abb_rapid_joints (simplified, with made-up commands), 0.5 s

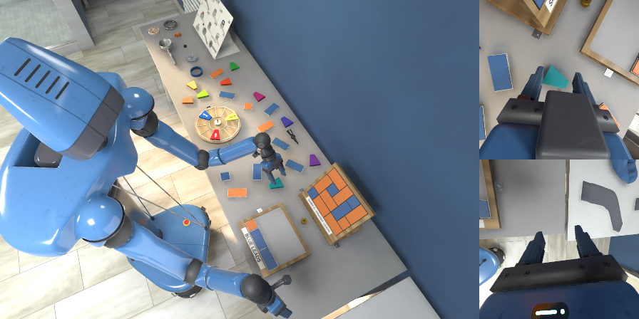R joints 17 34 105 0 -109 120, 635 -388 1008, 47 -15 -87, 57 -70 43, 59. L joints 6 25 97 25 -99 -41, 641 181 907, 39 -38 -84, -69 -72 0, 59. Torso joints 607. Base. Camera 514 -481 2178, -4 51 -86, 100 5 -2
T_ROB_R: MoveAbsJ [17.3,33.6,104.7,0.1,-108.7,119.9], v10, fine, tool0;
T_ROB_R: g_MoveTo 59.3;
T_ROB_L: MoveAbsJ [6.0,25.1,96.8,25.1,-98.6,-41.0], v10, fine, tool0;
T_ROB_L: g_MoveTo 59.3;
Set_torso [607.4];
Set_base [0.0,0.0,0.0];

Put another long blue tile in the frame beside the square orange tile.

T_ROB_L: MoveAbsJ [18.4,29.5,89.6,26.4,-98.8,-46.6], v300, fine, tool0;
Set_base [0.1,-0.2,0.0];
